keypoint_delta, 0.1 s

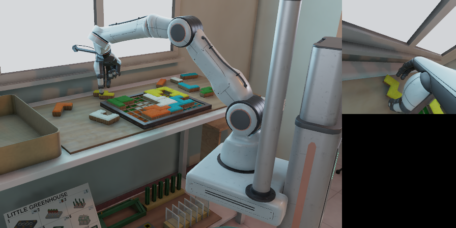R -298 508 1590, 1 100 0, 1 0 100, 80, tips 21 16 176, 34 117 178, 9 117 178, -14 57 94, -30 55 84. Base. Camera 570, 2 37 93, 100 -4 0

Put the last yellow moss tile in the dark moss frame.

R499514500500500511500500491t500505500i500495500m500495500r500500500l500500500
